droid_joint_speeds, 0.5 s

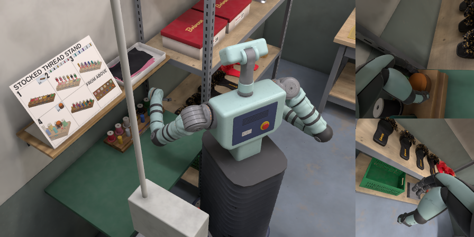R joints -38 30 -5 136 28 -62 34, 223 -300 9, 0 0 -100, 100 1 0, 55, tips 13 5 105, 18 73 105, 3 73 106. L joints 32 25 -17 84 47 -77 33, 571 212 50, 0 -1 -100, -98 21 0, 39, tips 14 -14 104, 18 -66 106, 4 -66 106. Torso joints 285. Base. Camera -938 770 1544, 64 -30 -71, -44 -90 -2

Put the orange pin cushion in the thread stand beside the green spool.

[0.00, 0.00, 0.00, 0.00, 0.00, 0.00, 0.00, 0.31, 0.000, 0.000, 0.000, 0.000, 0.000, 0.000, 0.000, 0.000, 0.000, 0.00, 0.00, 0.00, 0.00, 0.00, 0.00, 0.00, 0.32, 0.001, 0.038, 0.004, 0.001, -0.028, 0.002, 0.000, -0.022, 0.002, 0.000, 0.000, 0.000, 0.000]
